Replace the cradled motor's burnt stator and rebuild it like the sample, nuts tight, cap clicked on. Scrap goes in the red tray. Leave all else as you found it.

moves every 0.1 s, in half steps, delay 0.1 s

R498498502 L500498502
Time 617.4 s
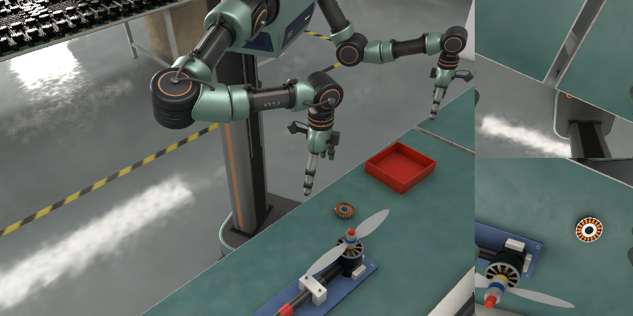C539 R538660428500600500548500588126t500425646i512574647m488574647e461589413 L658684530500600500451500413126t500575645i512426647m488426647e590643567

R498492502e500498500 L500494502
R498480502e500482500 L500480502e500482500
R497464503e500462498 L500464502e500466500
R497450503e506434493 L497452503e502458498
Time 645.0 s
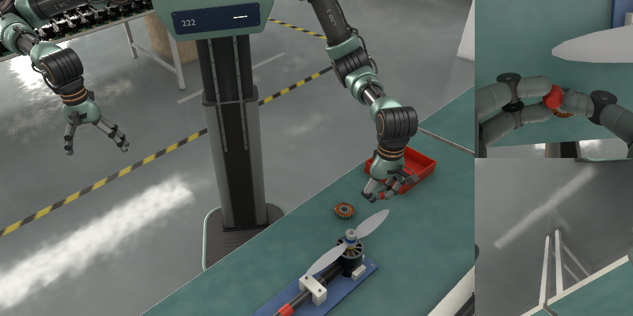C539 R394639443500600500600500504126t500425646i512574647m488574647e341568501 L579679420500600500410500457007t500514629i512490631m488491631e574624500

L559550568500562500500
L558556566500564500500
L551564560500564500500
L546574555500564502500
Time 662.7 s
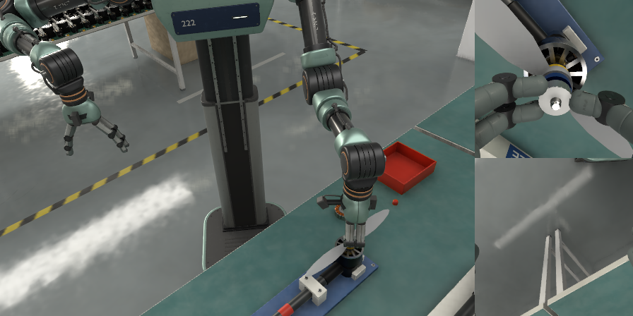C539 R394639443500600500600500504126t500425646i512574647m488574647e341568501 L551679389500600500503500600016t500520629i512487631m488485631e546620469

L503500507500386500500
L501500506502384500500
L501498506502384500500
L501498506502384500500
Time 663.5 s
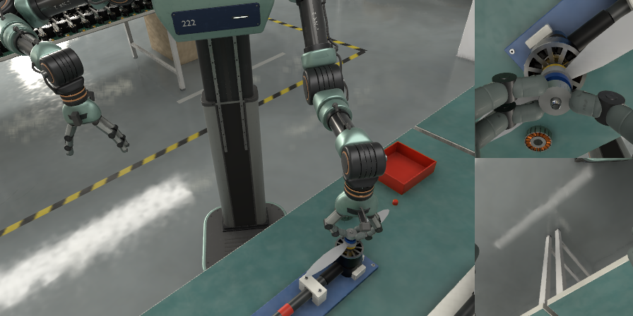C539 R394639443500600500600500504126t500425646i512574647m488574647e341568501 L552679389500600500400500495016t500520629i512487631m488485631e546620469

L497496505500386502500
L497494503500388502500
L497494503500386500500
L498494502500398500500
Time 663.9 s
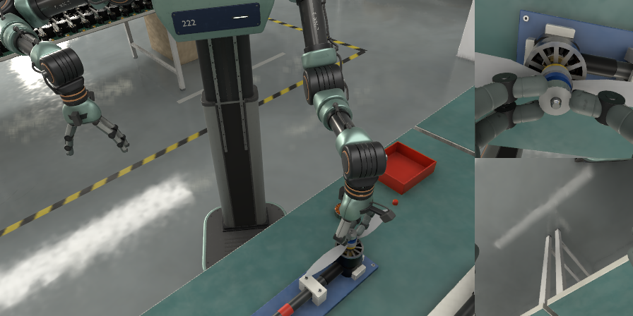C539 R394639443500600500600500504126t500425646i512574647m488574647e341568501 L552678390500600500445500416016t500520630i512487631m488485631e546620470

L498492502500420500500
L498492502500452502500
L498492502498480502500
hold
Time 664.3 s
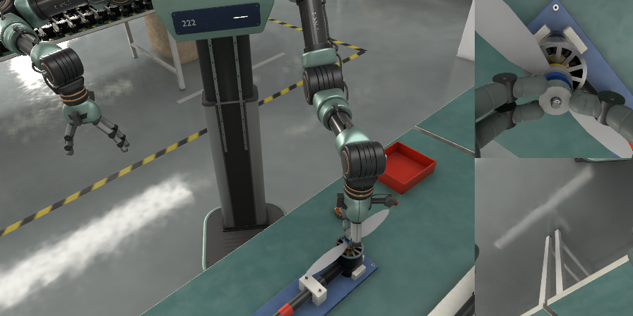C539 R394639443500600500600500504126t500425646i512574647m488574647e341568501 L552678390500600500491500400016t500520630i512487631m488485632e546621470

hold
L499498504500500500500
hold
hold
hold
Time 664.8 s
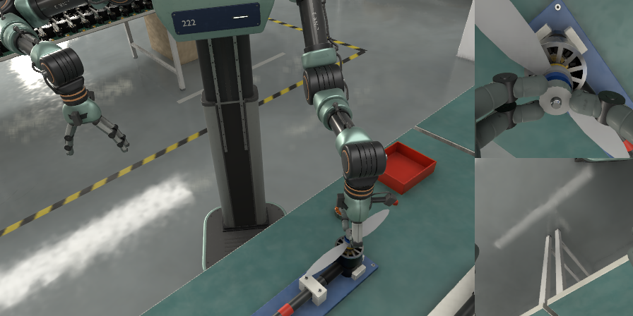C539 R394639443500600500600500504126t500425646i512574647m488574647e341568501 L552678390500600500492500400016t500520630i512488631m488486631e546620470

L502498502500500500500
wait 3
L500498502i500508495
L500496502498502500500t500496498i500504498m500505498
L498494500498504500500t500501500i500500501m500500501
Lt500502500i500498500m500498500
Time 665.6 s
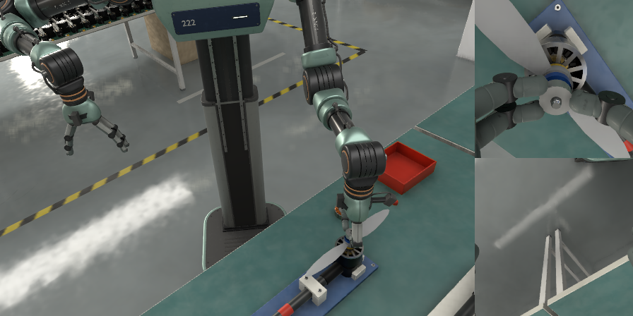C539 R394639443500600500600500504126t500425646i512574647m488574647e341568501 L552678390500600500491500400017t500521630i512487632m488485632e546621470

L500494502500508500500t500503500i500497500m500497500
L500496502500532500500t500504499i500496499m500496499
L500498502500562500500t500506500i500489499m500492499
L502500502500588502500t500502500i500492499m500494499
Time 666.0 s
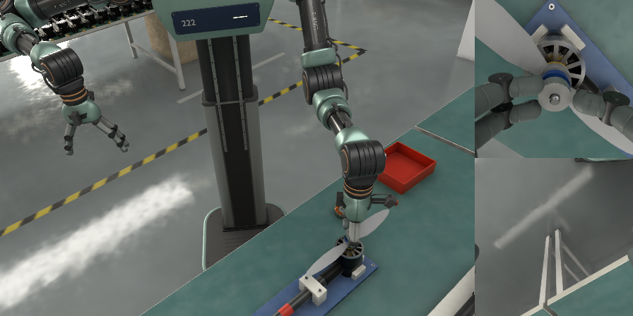C539 R394639443500600500600500504126t500425646i512574647m488574647e341568501 L551678390500600500468500405026t500525630i512482631m488481632e546620469

L502500502500604502500
L503498503500610500500t500498500
L502498502500614500500
L502498502500616500500
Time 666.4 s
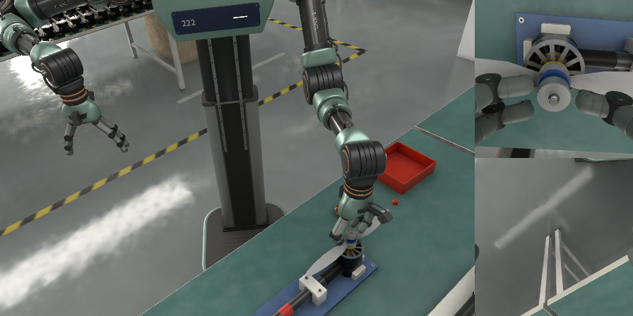C539 R394639443500600500600500504126t500425646i512574647m488574647e341568501 L552678390500600500411500455031t500525630i512477631m488477631e546620469

L502500502500616500500
L502500502500612500500
L502500502500614500500
L502498502500616500500
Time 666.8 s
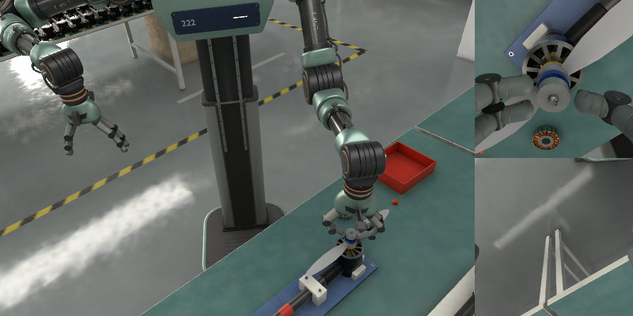C539 R394639443500600500600500504126t500425646i512574647m488574647e341568501 L552678390500600500403500526031t500524630i512477631m488477631e546620469

L502498502500614502500
L502498502500616502500
L502500502500616500500
L502500502500614500500
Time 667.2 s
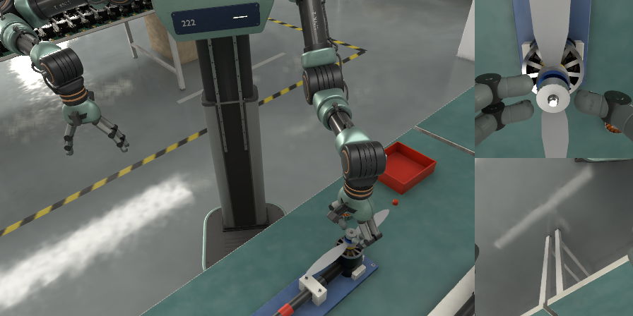C539 R394639443500600500600500504126t500425646i512574647m488574647e341568501 L552678390500600500464500593031t500524630i512477631m488477631e546620469

L502500502500612500500
L502498502500616500500
L502498502500614500500
L502498502500616500500
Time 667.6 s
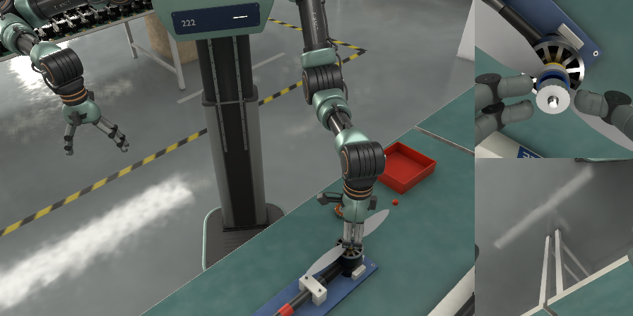C539 R394639443500600500600500504126t500425646i512574647m488574647e341568501 L552678390500600500535500594031t500524630i512477631m488477631e546620469

L502500502500614500500
L502500502500612500500
L500498502500614500500
L500498502500616500500
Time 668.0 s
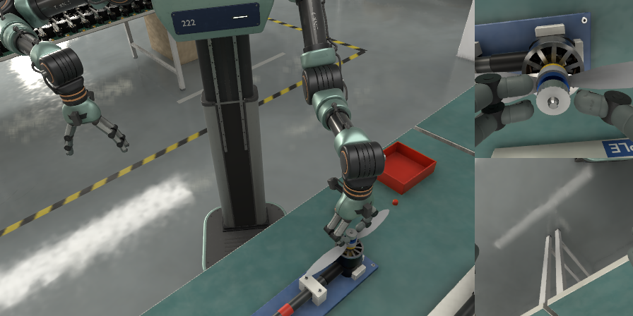C539 R394639443500600500600500504126t500425646i512574647m488574647e341568501 L552678390501600500596499529031t500524630i512477631m488477631e546620469

L502498502500616500500
L502500502500614500500
L502498502500614500500
L502498502500616500500
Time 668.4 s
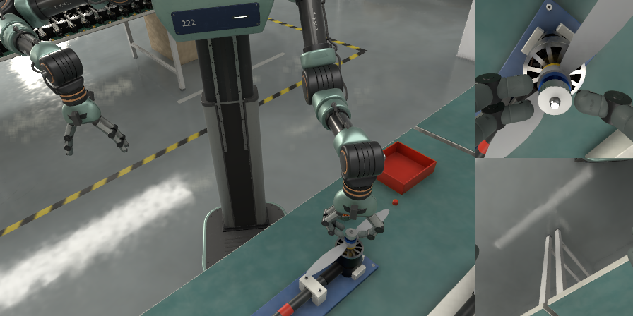C539 R394639443500600500600500504126t500425646i512574647m488574647e341568501 L552679390501600500585499448031t500524630i512477631m488477631e546621470

L502498502500610500500t500495500i500505500m500505500
L502500502500602500500
L502500502500584500500t500495500i500505500m500505500
L502498502500548500500t500502500i500505500m500505500
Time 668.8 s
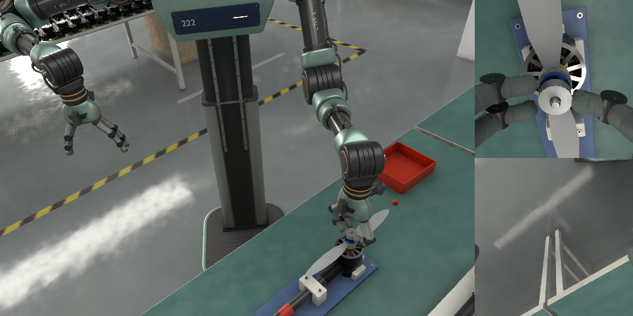C539 R394639443500600500600500504126t500425646i512574647m488574647e341568501 L552679390500600499530499405023t500521630i512481631m488481631e546621470

L500498502i500505500m500505500
L500498502500500500500i500505500m500505500
L500498502500492500500i500505500m500505500
L500498502500468500500i500501500m500506500
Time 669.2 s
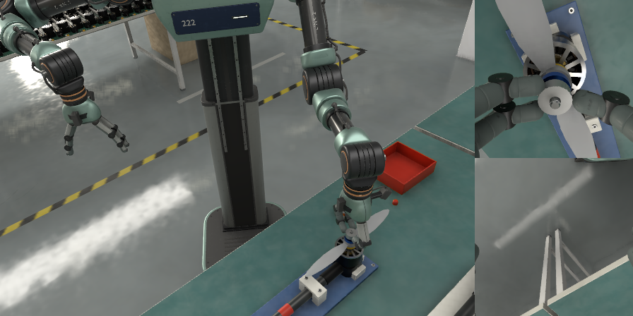C539 R394639443500600500600500504126t500425646i512574647m488574647e341568501 L552679390500600500524500403021t500523630i512485631m488486631e546621470

L502498500500438502500t500497499i500501499m500501499
L502498500500412502500t500493498i500503498m500503498
L502498500500394500500t500490496i500506497m500505496
L502498500500388498500i500506497m500507496
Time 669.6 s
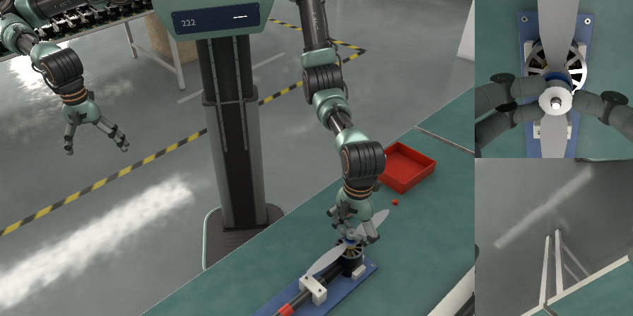C539 R394639443500600500600500504126t500425646i512574647m488574647e341568501 L552679390500600500566500425018t500521630i512486631m488486631e546621470

L502498500500386500500i500507496
L502498502500384500500t500492496m500508495
L502498502500386500500
L503498503500384500500
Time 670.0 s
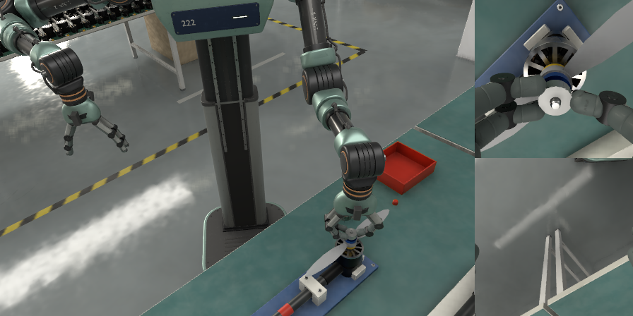C539 R394639443500600500600500504126t500425646i512574647m488574647e341568501 L551679390500600500600500498017t500521629i512486631m488486631e546620469

L503498503500384500500
L503498503500384498500
L503498503500384498500
L501498504500384500500
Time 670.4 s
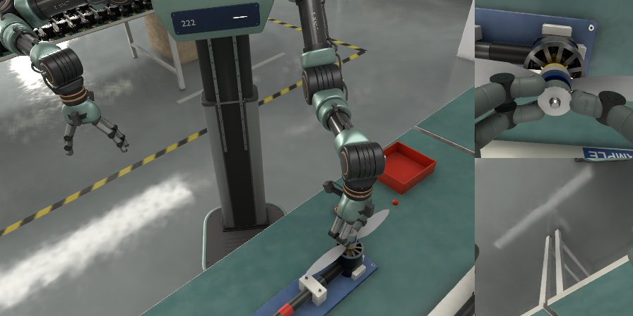C539 R394639443500600500600500504126t500425646i512574647m488574647e341568501 L551678389501600500562499579017t500520629i512486631m488486631e546620469

L501498504500384500500
L503498505500386500500
L501498504500384500500
L501498504500386500500
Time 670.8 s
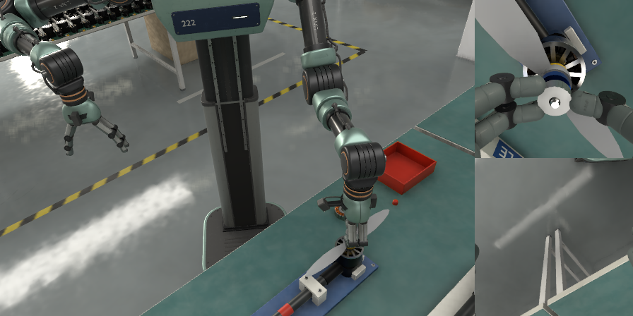C539 R394639443500600500600500504126t500425646i512574647m488574647e341568501 L552678389500600500493500600017t500520629i512486631m488486631e546620469

L501500504500386500500
L501500506500386500500
L501498506500384500500
L499498504500386500500
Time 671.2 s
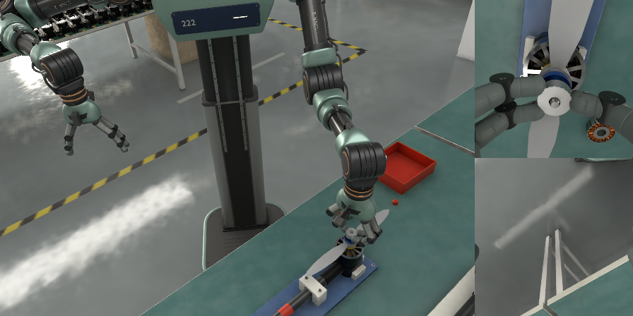C539 R394639443500600500600500504126t500425646i512574647m488574647e341568501 L552678389500600501416500554017t500520629i512486631m488486631e546620469

L499498504500386500500
L499496504500388500500
L499496504498384500500
L499496504498384500500
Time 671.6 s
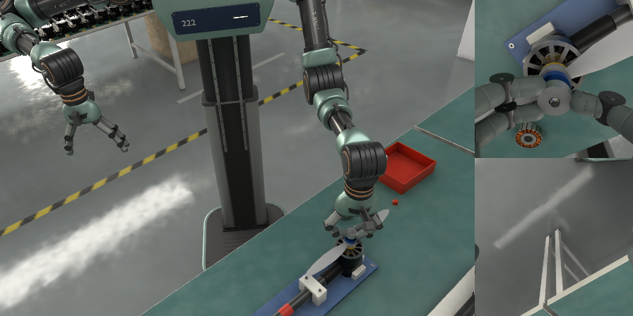C539 R394639443500600500600500504126t500425646i512574647m488574647e341568501 L552678390500600501401500485017t500520629i512486631m488486631e546620469

L499496504500384500500
L500496502500386500500
L500496502500390500500
L500496502500402500500
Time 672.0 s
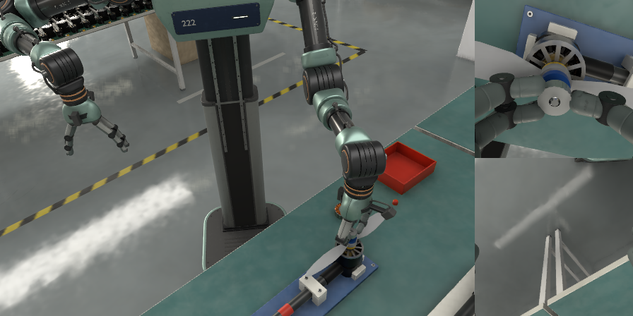C539 R394639443500600500600500504126t500425646i512574647m488574647e341568501 L552678390500600500453500412017t500520629i512486631m488486631e546620469

L500496502500418500500
L502496502500452500500
hold
hold
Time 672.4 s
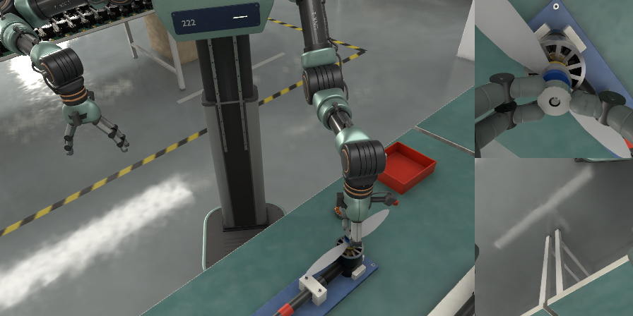C539 R394639443500600500600500504126t500425646i512574647m488574647e341568501 L552677390500600500490500400017t500520629i512486631m488486631e546620469

L502498502500500500500
L502496502
L502486502
L501474504498502500500t500493497i500508495m500509495
L504468509498518500500
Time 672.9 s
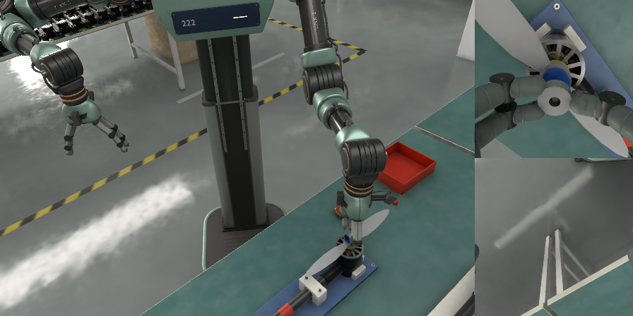C539 R394639443500600500600500504126t500425646i512574647m488574647e341568501 L552676390500600500490500400017t500520629i512486631m488486631e546620469

L508470518500536500500
L518482541500550500500
L529500564500558500500
L537518584502562500500
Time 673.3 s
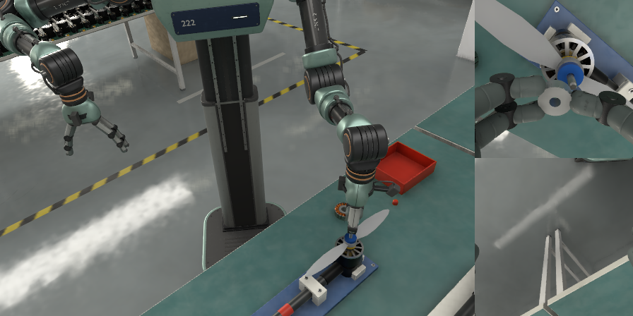C539 R394639443500600500600500504126t500425646i512574647m488574647e341568501 L555672397500600499458500409017t500520629i512486630m488486631e550624477

L542526591502564500500
L543532595500564502500
L541536595500564502500
L540538590500562500500
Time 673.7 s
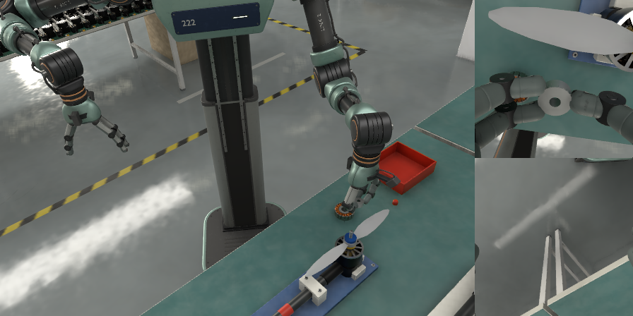C539 R394639443500600500600500504126t500425646i512574647m488574647e341568501 L562677414500600500425499433017t500520629i512486630m488486631e557628491

L540542590502562500500
L540544588502564500500
L540546590500564500500
L537546586500562500500
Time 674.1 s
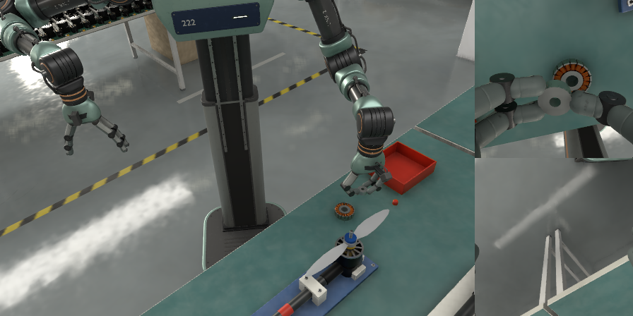C539 R394639443500600500600500504126t500425646i512574647m488574647e341568501 L572688435500600500402500479017t500520629i512486630m488486631e571626515

L537550586500562502500
L536554581500562502500
L536560581500564500500
L528562567500564500500
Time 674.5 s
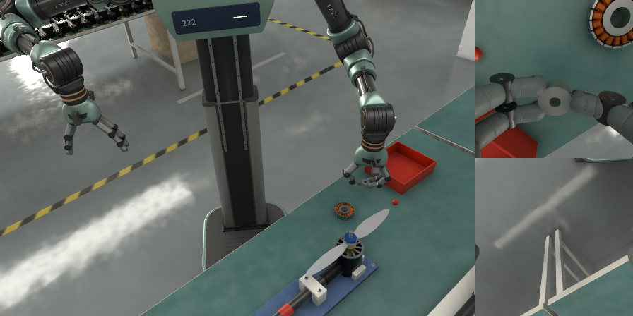C539 R394639443500600500600500504126t500425646i512574647m488574647e341568501 L579699453500600500403499525017t500520629i512486630m488486631e579620529

L522562552500562500500
L512550529500562500500
L504536511500562500500
L500522500500556500500
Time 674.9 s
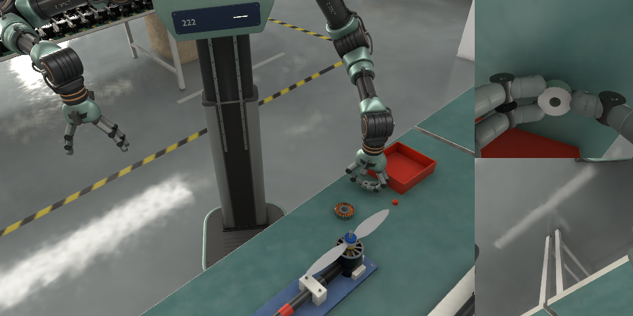C539 R394638443500600500600500504126t500425646i512574647m488574647e341568501 L582710460500600501424499565017t500520629i512486630m488486631e577620532

L500512500500546500500
L500504502500528500500
hold
hold
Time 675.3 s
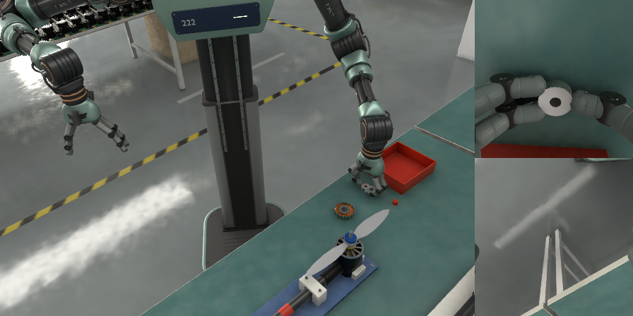C539 R394639443500600500600500504126t500425646i512574647m488574647e341568501 L582712459500600501440499580017t500520629i512486630m488486631e576621531

hold
L500500502500500500500t500496499i500504498m500504498
L500500502500502500500t500499500i500501500m500501500
Lt500502500i500499500m500499500
Lt500503500i500497500m500497500
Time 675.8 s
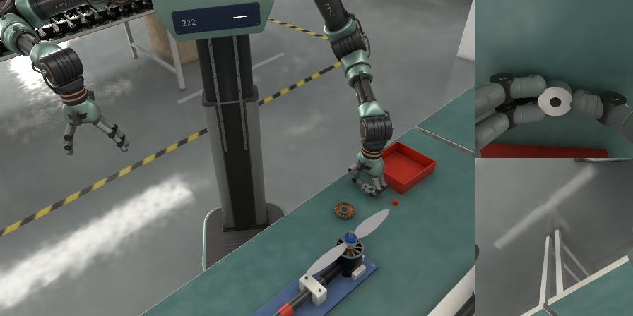C539 R394639443500600500600500504126t500425646i512574647m488574647e341568501 L582712459500600501441499581018t500521629i512486630m488486631e576621531

L502498502t500504500i500496500m500496500
L502494500t500499500i500499500m500500499
L500482500t500506500i500491500m500491500
L498466498498498500500t500503500
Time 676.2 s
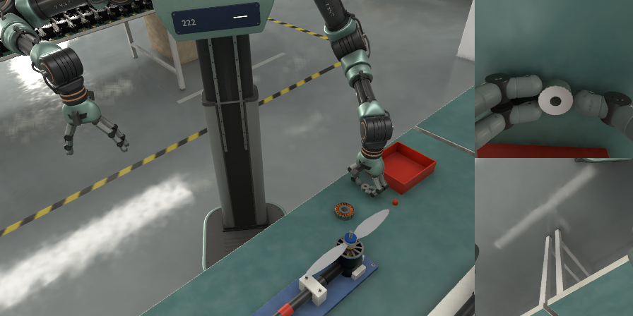C539 R394639443500600500600500504126t500425646i512574647m488574647e341568501 L582712459500600501441499581024t500524629i512483630m488483631e577621531

L493442484
L485426466m500496500
L475418444
L470426430
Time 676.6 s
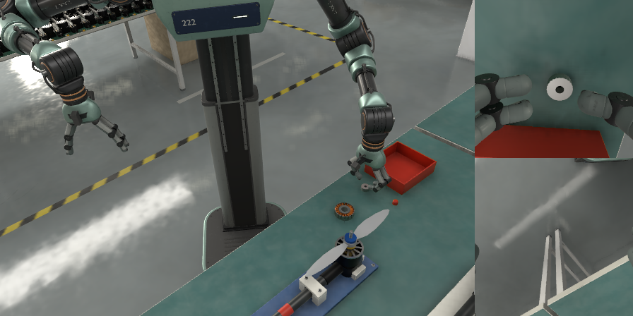C539 R394638443500600500600500504126t500425646i512574647m488574647e341568501 L580699454500600500440500580035t500527629i512475630m488475631e581619530

L464434419
L464438412
L462444412
L460448412
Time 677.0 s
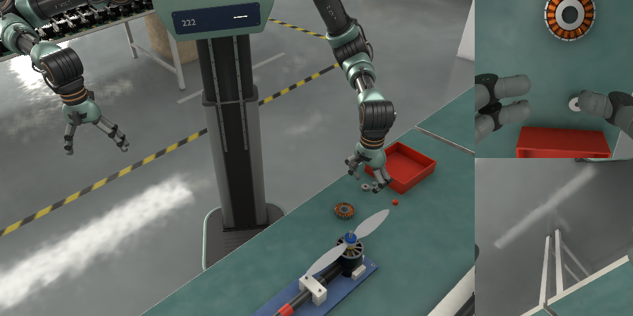C539 R394639443500600500600500504126t500425646i512574647m488574647e341568501 L573687439500600500440500580035t500527629i512475630m488475631e575624519

L460454412
L460458410
L459460405
L459464403
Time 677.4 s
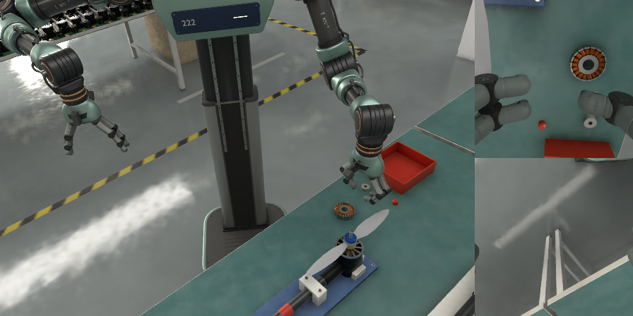C539 R394639443500600500600500504126t500425646i512574647m488574647e341568501 L565677420500600500440500580035t500527629i512475630m488475631e563628499

L458470401500500500500
L459478405
L464494419
L473508437
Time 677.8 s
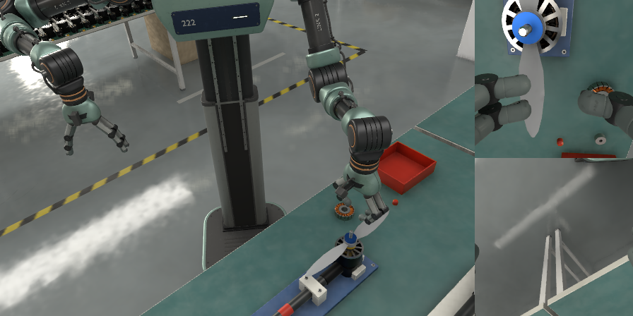C539 R394639443500600500600500504126t500425646i512574647m488574647e341568501 L555671397500600501440499580035t500527629i512475630m488475631e548622473

L485520464
L495524487
hold
L502504502
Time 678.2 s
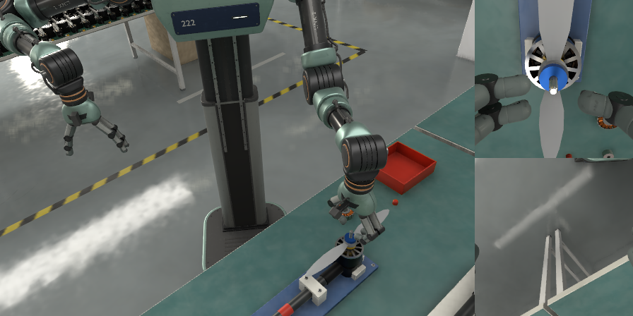C539 R394639443500600500600500504126t500425646i512574647m488574647e341568501 L552675390500600501440499580035t500527629i512475630m488475631e546620469

hold
hold
L502514502
L503528503
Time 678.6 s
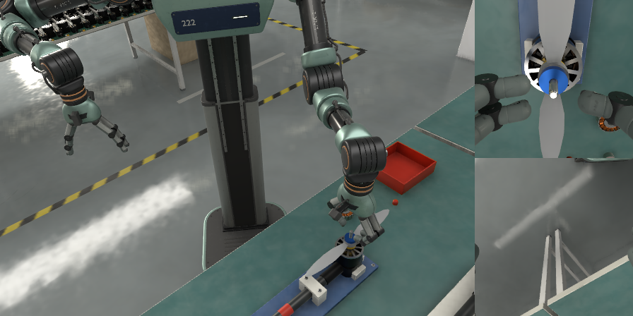C539 R394639443500600500600500504126t500425646i512574647m488574647e341568501 L552675389500600500440500580035t500527629i512475630m488475631e546620469

L503534503500504500500
L502530502500506500500t500494500i500504500m500504500
L500518502t500493500i500505500m500505500
Lm500505500
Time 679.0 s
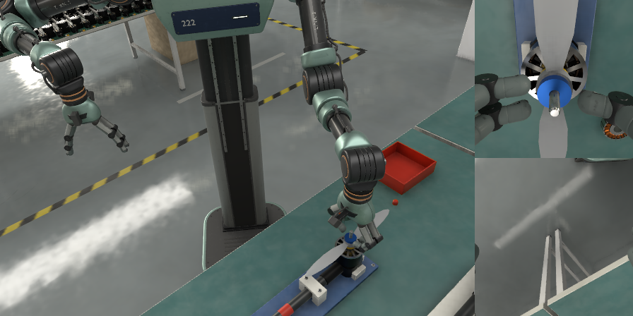C539 R394639443500600500600500504126t500425646i512574647m488574647e341568501 L552682390500600501442499582031t500525629i512476630m488476631e546620469

Li500505500m500505500
L502498502500498500500t500503500i500505500m500505500
L503498503500496500500i500505500m500505500
Li500505500m500505500
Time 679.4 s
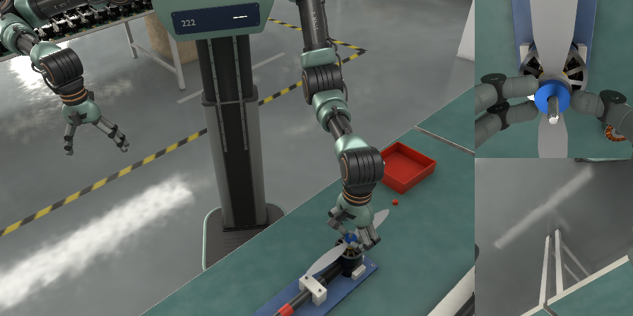C539 R394639443500600500600500504126t500425646i512574647m488574647e341568501 L552682390500600501442500581023t500522629i512482630m488482631e546620469

L502500502i500505500m500505500
L500500502500498502500i500502500m500500499
Lt500496499i500501499m500502498
Lt500493498i500502498m500503497
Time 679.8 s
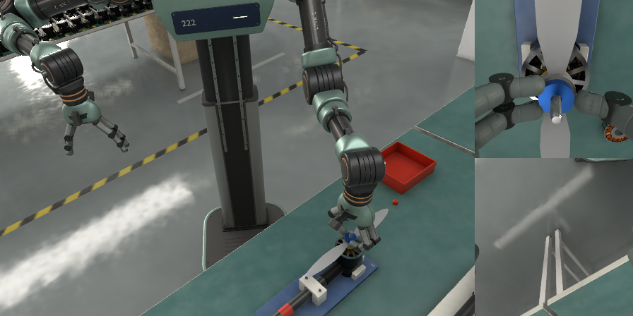C539 R394639443500600500600500504126t500425646i512574647m488574647e341568501 L552682389500600501440499580023t500524629i512485631m488484631e546620469

Lt500493498i500503498m500505498
hold
L501496504i500505498
L502486502m500506497
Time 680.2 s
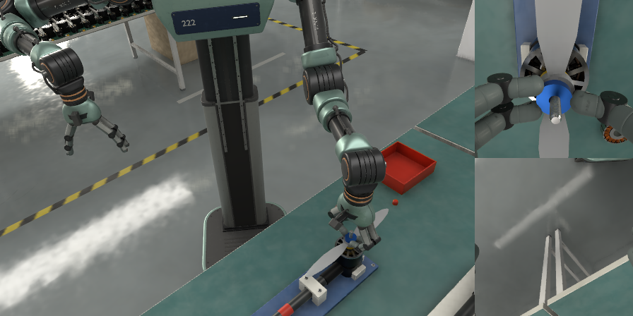C539 R394639443500600500600500504126t500425646i512574647m488574647e341568501 L552683389500600501440499580020t500521629i512484630m488484631e546620469

L502472502
L502454502
L503446505t500496499m500505498
L507450514
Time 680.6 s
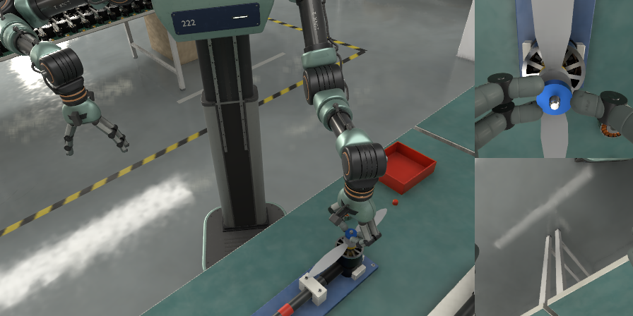C539 R394639443500600500600500504126t500425646i512574647m488574647e341568501 L552676389499600500440499580020t500521629i512485630m488484630e546620469

L511464527
L519486553
L527504575
L530524590500500500500
